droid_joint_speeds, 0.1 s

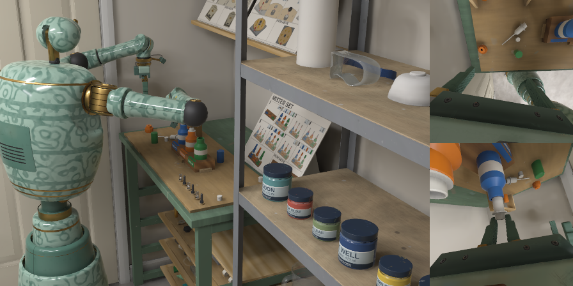R joints 81 76 -84 128 -147 40 36, 521 -246 183, 75 40 -52, -46 89 2, 18. L joints 100 -2 -72 52 129 -133 53, 568 -8 233, 1 0 -100, -76 -64 0, 110. Torso joints 320. Base. Camera -1301 -1531 873, 80 49 -35, 53 -85 0

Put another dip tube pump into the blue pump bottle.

[-0.06, -0.03, 0.00, -0.02, -0.10, -0.02, 0.07, 0.89, 0.00, 0.00, 0.00, 0.00, 0.00, 0.00, 0.00, 0.00, 0.000, 0.000, 0.000, 0.00]
